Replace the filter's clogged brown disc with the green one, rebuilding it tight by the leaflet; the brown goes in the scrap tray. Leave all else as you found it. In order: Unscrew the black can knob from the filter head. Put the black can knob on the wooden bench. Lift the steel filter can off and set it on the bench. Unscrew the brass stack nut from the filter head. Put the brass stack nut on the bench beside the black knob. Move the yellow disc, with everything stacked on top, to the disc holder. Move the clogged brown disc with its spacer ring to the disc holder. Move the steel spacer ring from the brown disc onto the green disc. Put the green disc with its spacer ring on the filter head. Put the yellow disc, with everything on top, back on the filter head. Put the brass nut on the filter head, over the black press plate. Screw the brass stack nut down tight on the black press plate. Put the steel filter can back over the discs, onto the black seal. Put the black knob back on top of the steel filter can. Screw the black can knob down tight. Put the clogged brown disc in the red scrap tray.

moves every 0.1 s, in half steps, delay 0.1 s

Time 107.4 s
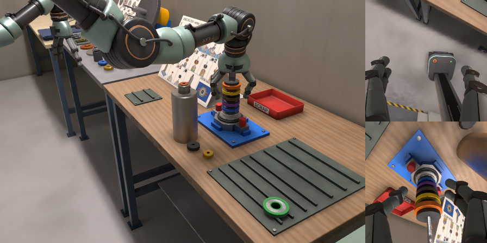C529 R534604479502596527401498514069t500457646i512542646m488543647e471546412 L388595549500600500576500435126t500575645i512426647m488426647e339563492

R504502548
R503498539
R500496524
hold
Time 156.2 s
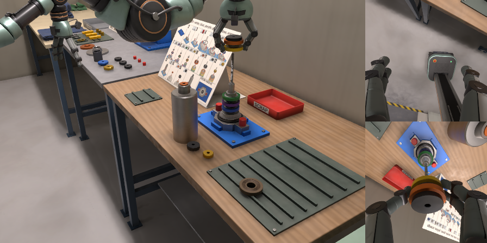C529 R536570490502596526401499514049t500467645i512533646m488534647e477535424 L388595549500600500576500435126t500575645i512426647m488426647e339563492

R496506498503500501500
R495516496
R495530496
R496538498
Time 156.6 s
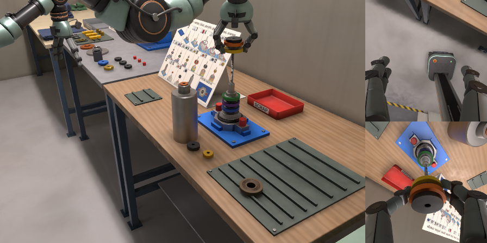C529 R536572490502596527401498514049t500467645i512533646m488534647e476536423 L388595549500600500576500435126t500575645i512426647m488426647e339563492

R496538498
R497526499
R496520498
R496518498
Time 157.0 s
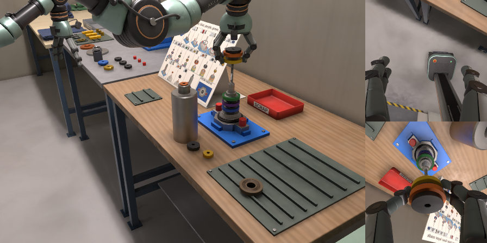C529 R536580490502596528401498514049t500467645i512533646m488534647e475538422 L388595549500600500576500435126t500575645i512426647m488426647e339563492

R498526497
R498536497
R499548498
R497552499
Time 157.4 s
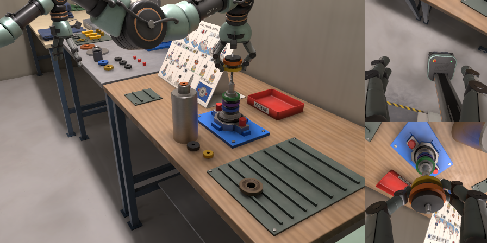C529 R536586489502596527401498514049t500467645i512533646m488534647e474539422 L388595549500600500576500435126t500575645i512426647m488426647e339563492

R496544498
R496532498
R496524498
R496524498
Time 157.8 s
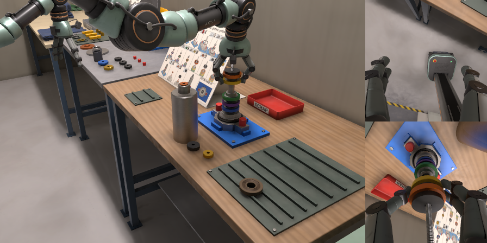C529 R536596490502596527401498514049t500467645i512533646m488534647e473540422 L389595549500600500576500435126t500575645i512426647m488426647e339563492

R496524498
R499522498
R499516498
R497512499
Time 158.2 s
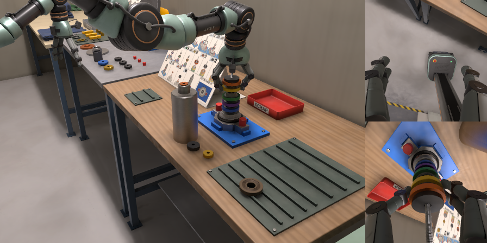C529 R536602490502596527401498514049t500467645i512533646m488534647e473540423 L388595549500600500576500435126t500575645i512426647m488426647e339563492

hold
R498498497
hold
hold
